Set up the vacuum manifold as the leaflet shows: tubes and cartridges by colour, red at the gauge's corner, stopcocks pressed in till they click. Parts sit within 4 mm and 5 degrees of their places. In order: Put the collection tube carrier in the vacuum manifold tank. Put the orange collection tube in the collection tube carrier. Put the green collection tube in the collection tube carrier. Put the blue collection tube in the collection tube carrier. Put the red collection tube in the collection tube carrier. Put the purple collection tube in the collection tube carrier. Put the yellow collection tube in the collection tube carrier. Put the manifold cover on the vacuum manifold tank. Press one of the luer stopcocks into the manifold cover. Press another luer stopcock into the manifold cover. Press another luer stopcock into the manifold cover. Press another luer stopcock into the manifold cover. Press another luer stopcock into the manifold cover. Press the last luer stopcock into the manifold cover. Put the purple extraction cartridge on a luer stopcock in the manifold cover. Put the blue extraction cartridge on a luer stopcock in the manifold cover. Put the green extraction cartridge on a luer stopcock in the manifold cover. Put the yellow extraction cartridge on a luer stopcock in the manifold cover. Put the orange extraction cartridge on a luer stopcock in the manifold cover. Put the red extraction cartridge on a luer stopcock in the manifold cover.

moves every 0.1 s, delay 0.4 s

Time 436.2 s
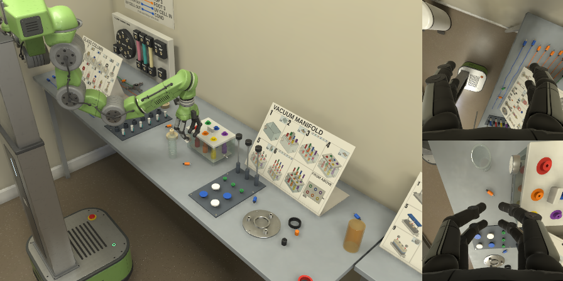C535 R478759629501600501578499563021t518482647i518518647m482518646r482482647e406723616 L245730789500600499554500584126t518574647i518426647m482426647r482574647e285691729

R496503520500482499500
R496503520500481498500
R495503521500481498500
R494503522500481499500
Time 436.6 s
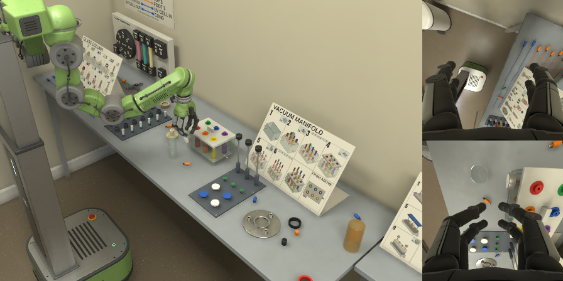C535 R475761637501600501570499571021t518482647i518518647m482518646r482482647e404724618 L244730789500600499554500584126t518574647i518426647m482426647r482574647e285691729

R493503524500481499500
R493504526500481498500
R493505527500482498500
R492504527500482499500
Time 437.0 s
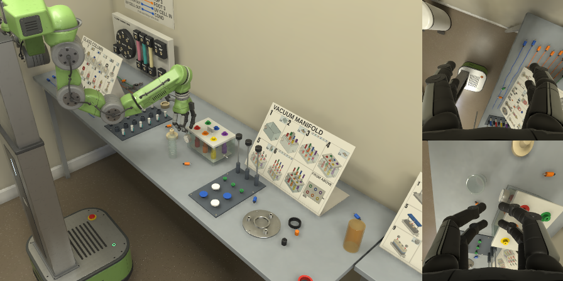C535 R473762648503600501544498590021t518482647i518518647m482518646r482482647e403724621 L244730789500600499554500584126t518574647i518426647m482426647r482574647e285691729

R490504527500481499500
R489505526501481499500
R488504525501481498500
R487504523500481498500
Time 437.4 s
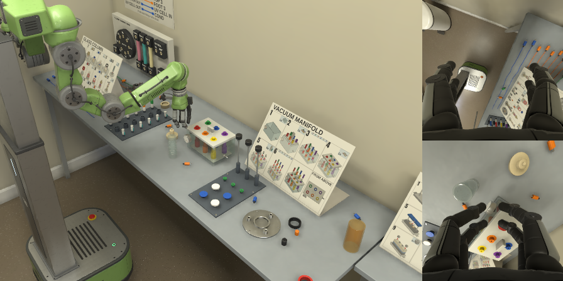C535 R470764658505600501522498598021t518482647i518518647m482518646r482482647e402725624 L244730789500600499554500584126t518574647i518426647m482426647r482574647e285691729

R486505522500481498500
R485505520500482499500
R484504518500482499500
R482504517500481499500
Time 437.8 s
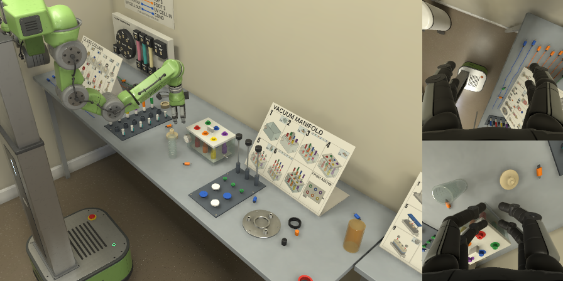C535 R465766670507600503494498600021t518482647i518518647m482518646r482482647e400726627 L244730789500600499554500584126t518574647i518426647m482426647r482574647e285691729

R480504516500481499500
R480504514501481499500
R479504512502481499500
R477505510502481499500
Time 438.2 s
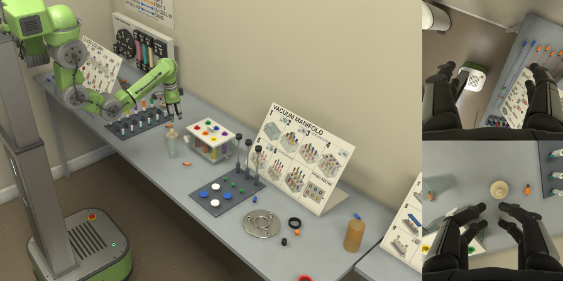C535 R458768680508600504463499593021t518482647i518518647m482518646r482482647e396727629 L244730789500600499554500584126t518574647i518426647m482426647r482574647e285691729

R477505508502482499500
R476505506502482500500
R474505505502481500500
R473504504501481499500
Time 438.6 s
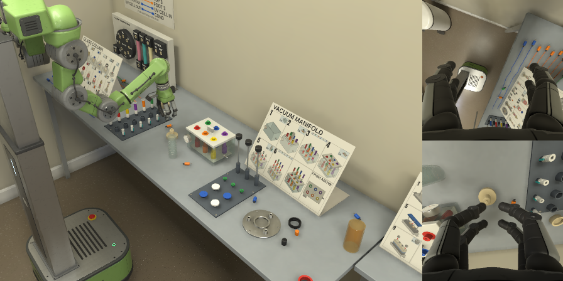C535 R449770686508599508439499579021t518482647i518518647m482518646r482482647e392729628 L244730789500600499554500584126t518574647i518426647m482426647r482574647e285691729

R472504502501481499500
R471505501502481500500
R470505499502481500500
R470505498502482500500
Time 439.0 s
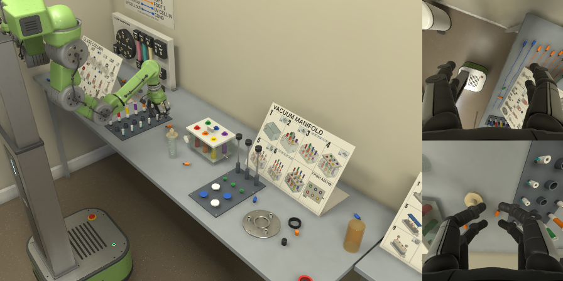C535 R439772688507599511422498562021t518482647i518518647m482518646r482482647e387730625 L244730789500600499554500584126t518574647i518426647m482426647r482574647e285691729

R470504497502481500500
R472504497501481499500
R473505497501481499500
R474505497502481500500
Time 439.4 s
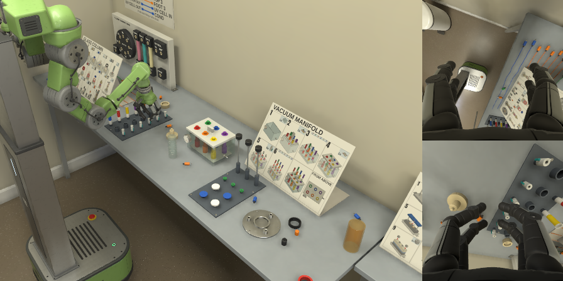C535 R425775689504599515407498536021t518482647i518518647m482518646r482482647e380732618 L244730789500600499554500584126t518574647i518426647m482426647r482574647e285691729

R476505497502482500500
R478505497501482500500
R479506497501481500500
R477507497502482500500
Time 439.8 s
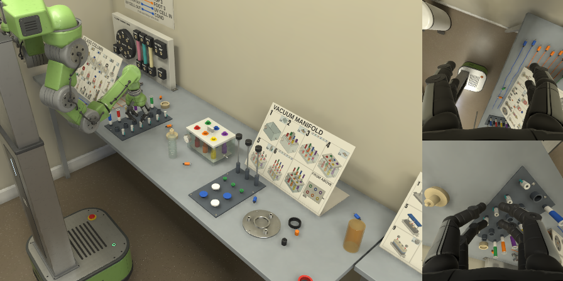C535 R415777688501598517401499512021t518482647i518518647m482518646r482482647e376732613 L244730789500600499554500584126t518574647i518426647m482426647r482574647e285691729

R475509497502484500500
R476517496501488500500
R479523496501491500500
R486522497
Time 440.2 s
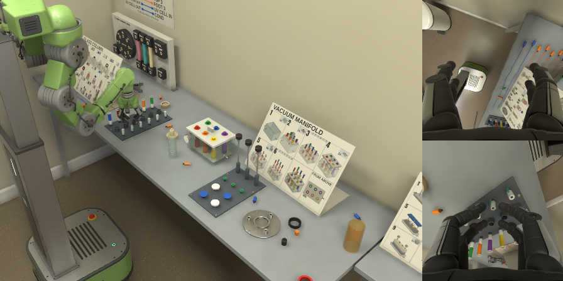C535 R404779687496598519402500481021t518482647i518518647m482518646r482482647e373733607 L244730789500600499554500584126t518574647i518426647m482426647r482574647e285691729

R495515499
R500508499
hold
hold
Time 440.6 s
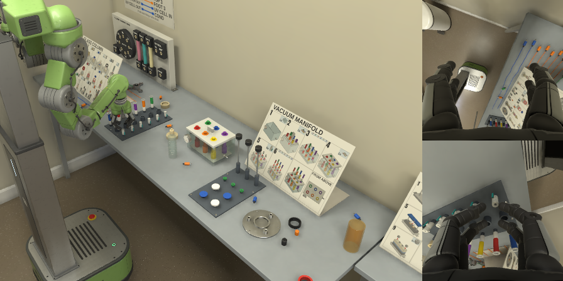C535 R395787686494598519405500468021t518482647i518518647m482518646r482482647e371734603 L244730789500600499554500584126t518574647i518426647m482426647r482574647e285691729

hold
hold
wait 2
R500499499t500505500i500495500m500496500r500505500
hold
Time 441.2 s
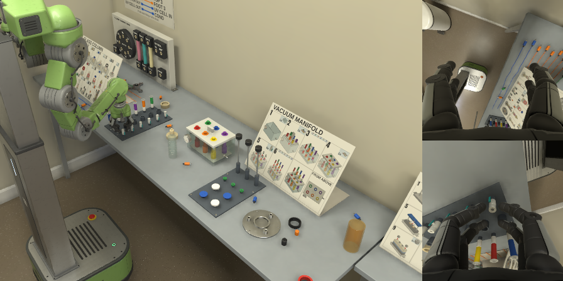C535 R395790686493598520405500468021t518482647i518518647m482518646r482482647e371734602 L244730789500600499554500584126t518574647i518426647m482426647r482574647e285691729

R501499499t500505500i500495500m500496500r500505500
R501499499t500505500i500495500m500496500r500505500
Rt500504500i500495500m500496500r500504500
Rt500501500i500499500m500498500r500501500
Rt500504498i500494497m500496498r500504498
R500498499t500507496i500489494m500492496r500509495
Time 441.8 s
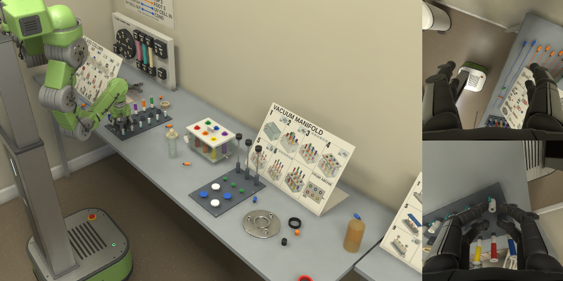C535 R395789686493598520405500468011t518487647i518514647m482514646r482487647e371734602 L244730789500600499554500584126t518574647i518426647m482426647r482574647e285691729

R502491499t500510495i500486493m500489495r500512494
R507483500t500509496i500487494r500509496
R524480503t500509496i500487495
R541481507
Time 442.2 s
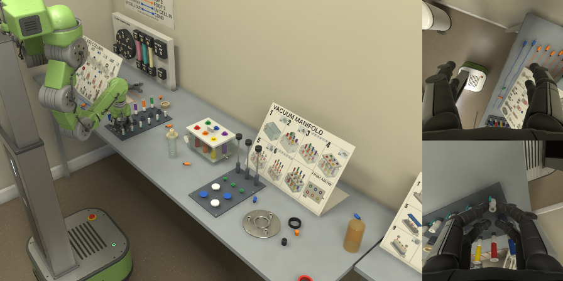C535 R395789686493598520405500468009t518488647i518513647m482510646r482490646e371734602 L244730789500600499554500584126t518574647i518426647m482426647r482574647e285691729

R551483509
R553485509
R553487508
R553487508
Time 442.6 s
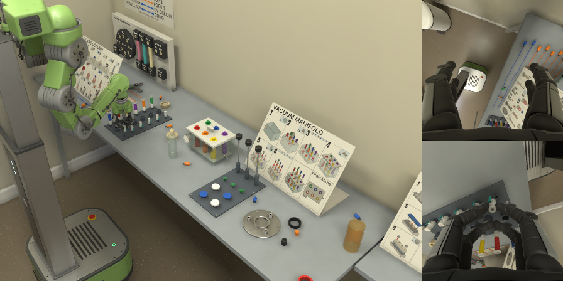C535 R402783687493598520405500468007t518489646i518512646m482507644r482495644e373733608 L244730789500600499554500584126t518574647i518426647m482426647r482574647e285691729

R553486507
R553486504
R553486499500501499500
R552485495
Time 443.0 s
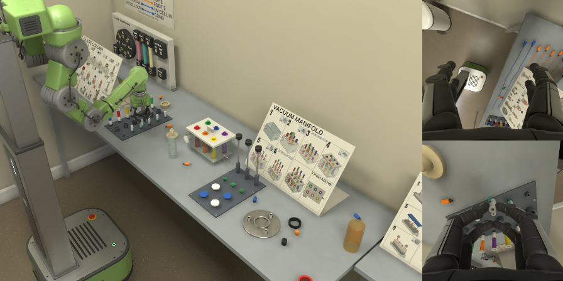C535 R421777691493598520405499468007t518489646i518512646m482507644r482495644e380731618 L244730789500600499554500584126t518574647i518426647m482426647r482574647e285691729

R551485489
R550485483
R547485476500501499500
R545485471
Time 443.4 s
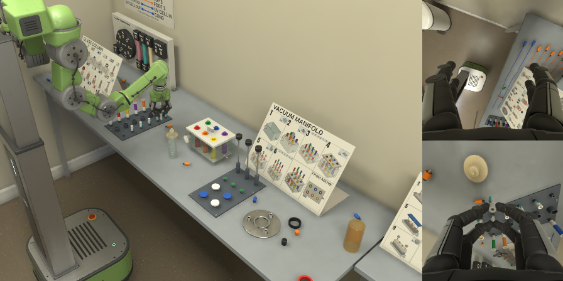C535 R447771693493598520405499469007t518489646i518512646m482507644r482495644e397725630 L244730789500600499554500584126t518574647i518426647m482426647r482574647e285691729

R541485466
R538486463
R535486459
R532486456499501499500
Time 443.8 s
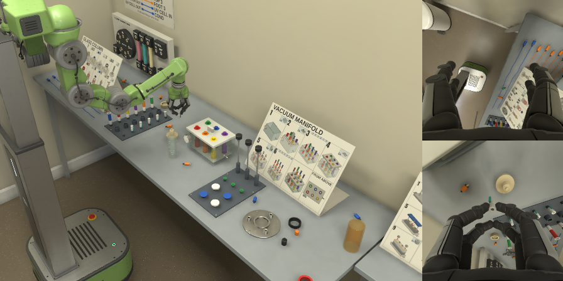C535 R467765686493598520405500469007t518489646i518512646m482507644r482495644e410719632 L244730789500600499554500584126t518574647i518426647m482426647r482574647e285691729

R530487455
R530489455
R531491454
R530494455
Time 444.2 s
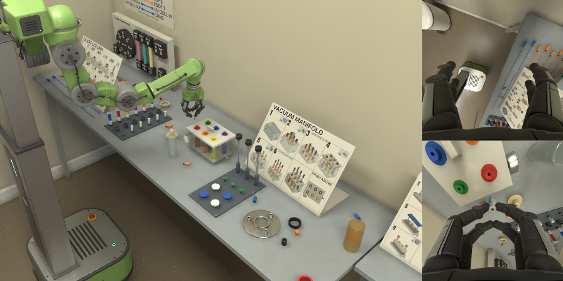C535 R484759670493598520405500470007t518489646i518512646m482507644r482495644e419713628 L244730789500600499554500584126t518574647i518426647m482426647r482574647e285691729

R525502462
R518510472
R509514485
R502513495
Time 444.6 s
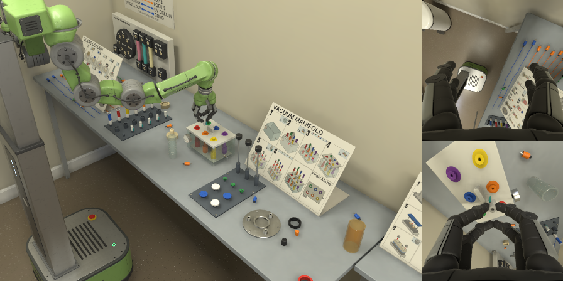C535 R495755654494598520405500470007t518489646i518512646m482507644r482495644e426709623 L244730789500600499554500584126t518574647i518426647m482426647r482574647e285691729

R499507500
R499502500
hold
hold
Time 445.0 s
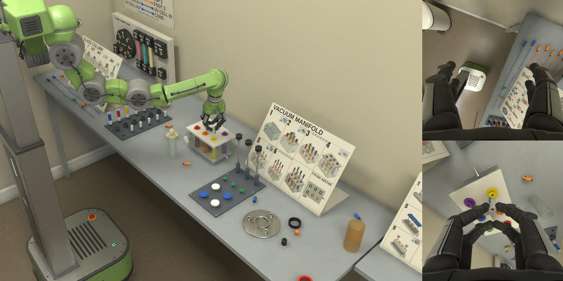C535 R504759642494598520405500470007t518489646i518512646m482507644r482495644e432707619 L245730789500600499554500584126t518574647i518426647m482426647r482574647e285691729

hold
hold
hold
R499500499500499500500
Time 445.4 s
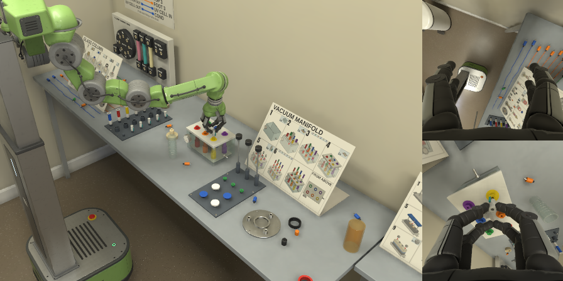C535 R503760642494598519405500470007t518489646i518512646m482507644r482495644e431708619 L244730789500600499554500584126t518574647i518426647m482426647r482574647e285691729

R499501499500498500500
R499504499
R499506499
R499507499
R500506499
R500503499
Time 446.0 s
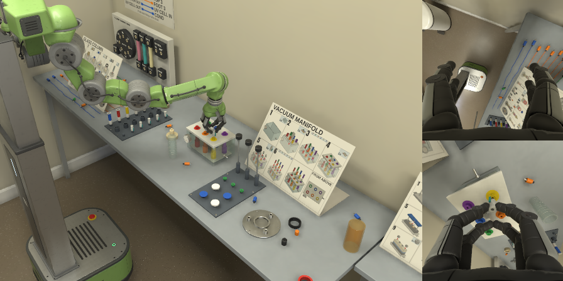C535 R503761642494598519405500469007t518489646i518512646m482507644r482495644e431708619 L244730789500600499554500584126t518574647i518426647m482426647r482574647e285691729

hold
R499501499
hold
Rt500513495i500482492m500489495r500512495
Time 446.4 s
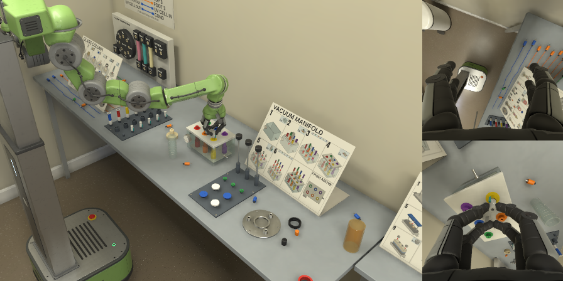C535 R503763642494598519405500469007t518489646i518512646m482507644r482495644e431709619 L244730789500600499554500584126t518574647i518426647m482426647r482574647e285691729

R499504499t500524487i500467480m500474484r500526483
R499506499t500535476i500453463m500460468r500539467
R499509498t500535475i500452461m500459466r500540465
R499510499
R499510499t500534477r500539467
Rt500533477i500452462
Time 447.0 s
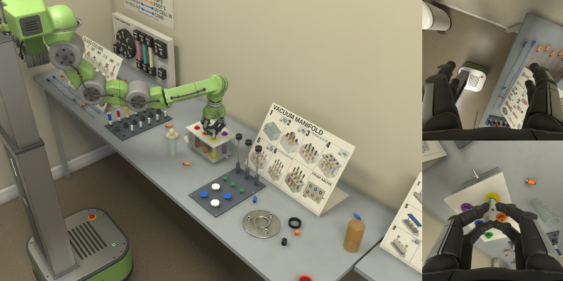C535 R503764642494598519405501469006t518490646i518512646m482506643r482496643e431709619 L244730789500600499554500584126t518574647i518426647m482426647r482574647e285691729

hold
hold
hold
R498513499
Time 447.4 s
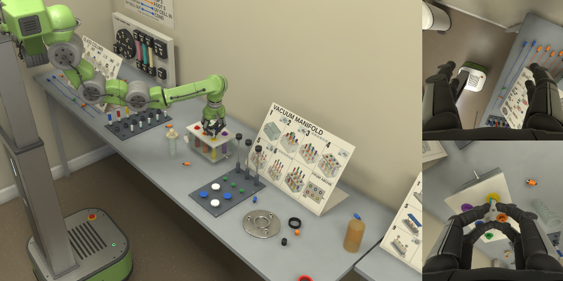C535 R504764642495598519405501469005t518491645i518512645m482505643r482496643e432709619 L244730789500600499554500584126t518574647i518426647m482426647r482574647e285691729

R498516499
hold
R498514499
hold
hold
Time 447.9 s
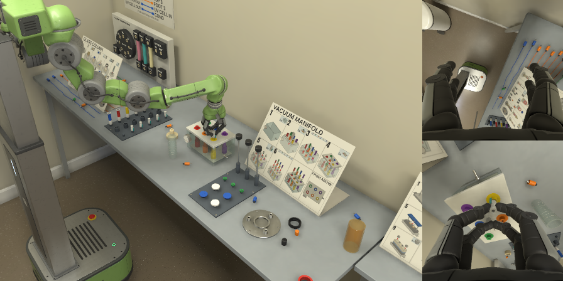C535 R504765642495598518405501469005t518491645i518512645m482505643r482496643e432709619 L244730789500600499554500584126t518574647i518426647m482426647r482574647e285691729

R498508499t500518490i500471485m500477486r500523486
R498502499t500499500i500499500m500499500r500501500
Ri500501500m500501500r500499500
R499503500t500499500i500501500m500501500r500499500
Rt500499500i500501500m500501500r500499500
R498500499t500498500i500501500m500501500r500498500
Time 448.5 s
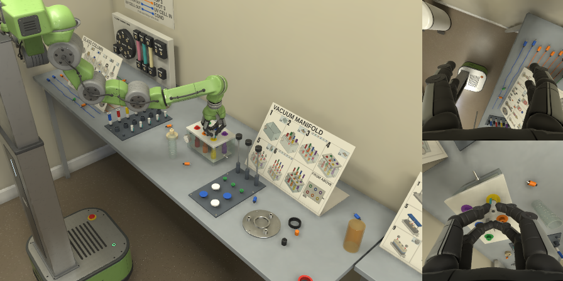C535 R504764642495598518405501469005t518490645i518512645m482506643r482496643e431709619 L244730789500600499554500584126t518574647i518426647m482426647r482574647e285691729

Rt500497500i500503500m500502500r500497500
R499498499r500498499
R499490499t500498499i500501499
R498480500t500499500i500500499m500503500r500498500
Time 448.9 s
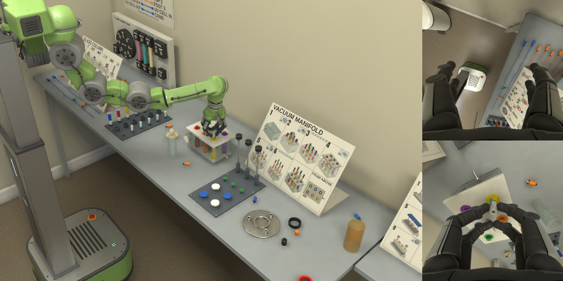C535 R504765642494598519405500469011t518488645i518515646m482508644r482494644e431709619 L245730789500600499554500584126t518574647i518426647m482426647r482574647e285691729

R491472508t500499501i500501500m500505501r500494502
R481470519t500498502m500506502r500492503
R470483529i500502501m500506502r500493503
R464499536t500498501i500501501r500495502
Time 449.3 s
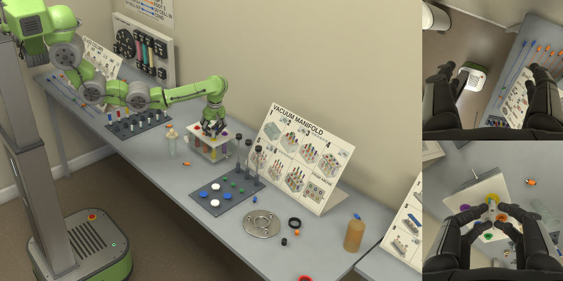C535 R503762642494598519405500469016t518485645i518517646m482510644r482491643e431708619 L244730789500600499554500584126t518574647i518426647m482426647r482574647e285691729

R461510539m500503501r500497501
R461513539
R460514537
R460514535
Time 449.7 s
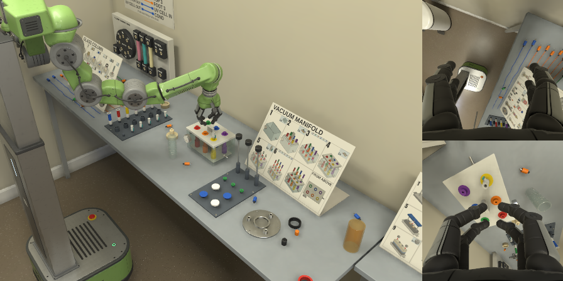C535 R494754651495598519405501469019t518483646i518518646m482516646r482484646e423710623 L244730789500600500554500584126t518574647i518426647m482426647r482574647e285691729

R458514533
R456514530501499501500
R453514527
R452514525
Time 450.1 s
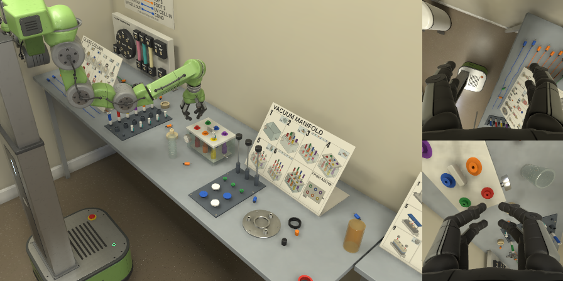C535 R477759668495598519405501469020t518482647i518518646m482518647r482482647e411718627 L244730789500600499554500584126t518574647i518426647m482426647r482574647e285691729

R451514522
R449514518
R448514514e470510488
R448514512e472508486
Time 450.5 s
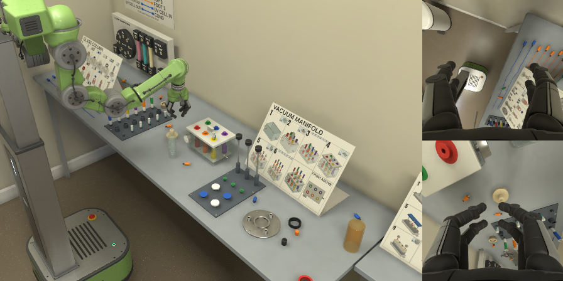C535 R458765681494598519405500468020t518482647i518518646m482518647r482482647e399724627 L244730789500600499554500584126t518574647i518426647m482426647r482574647e285691729

R447514511501500501500
R447514509
R447516509
R450519508
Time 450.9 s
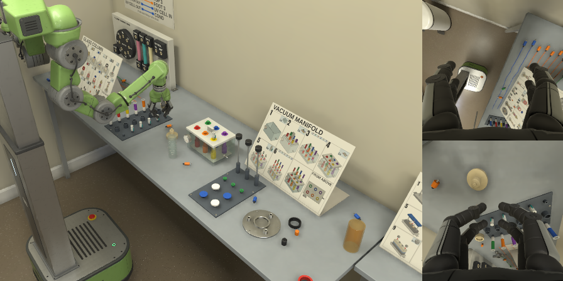C535 R439770688494598519405500468020t518482647i518518646m482518647r482482647e389728624 L244730789500600499554500584126t518574647i518426647m482426647r482574647e285691729

R461525506
R474529504
R488524502
R497517500
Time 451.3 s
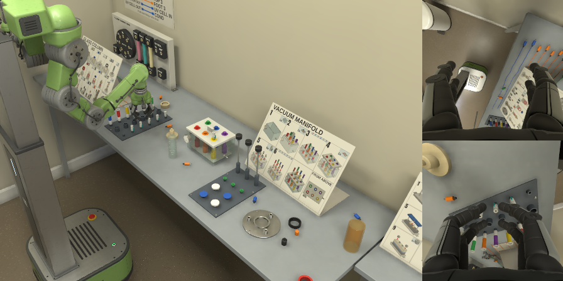C535 R414778693494598519405500468020t518482647i518518646m482518647r482482647e378732616 L244730789500600499554500584126t518574647i518426647m482426647r482574647e285691729

R500509499
hold
hold
hold
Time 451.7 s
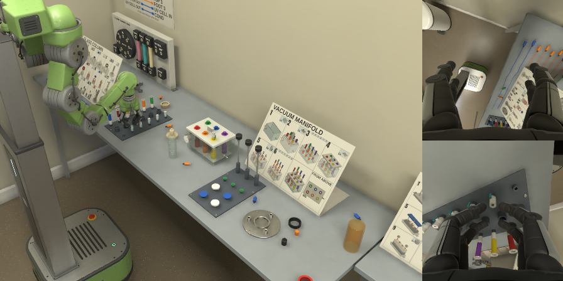C535 R404788695494598519405500468020t518482647i518518646m482518647r482482647e376735613 L244730789500600499554500584126t518574647i518426647m482426647r482574647e285691729

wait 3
R500499498t500505500i500495500m500495500r500505500
hold
R501499498t500505500i500495500m500495500r500505500
Rt500505500i500495500m500495500r500505500
Rt500502499i500498499m500498499r500502499
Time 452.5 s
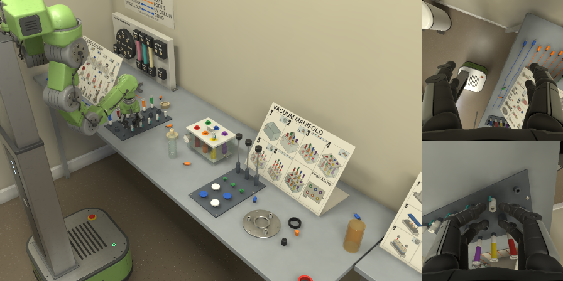C535 R404789695493598519405500468020t518482647i518518646m482518647r482482647e376735613 L244730789500600499554500584126t518574647i518426647m482426647r482574647e285691729

Rt500505498i500493497m500493497r500507497
Rt501508496i500488495m500490495r500510495
R500498499t500509496i500487494m500489495r500511495
R501491499i500487495
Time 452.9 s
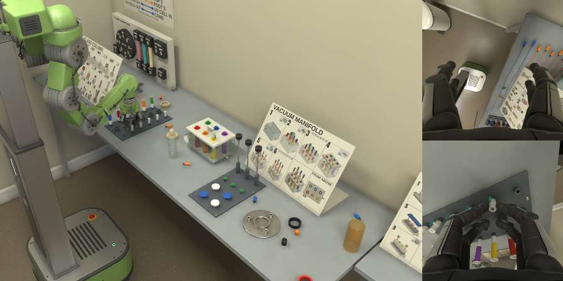C535 R405789694493598520405500468010t518488647i518514647m482512647r482488647e376735613 L244730789500600499554500584126t518574647i518426647m482426647r482574647e285691729

R505483498
R521479496
R538478495
R548480495
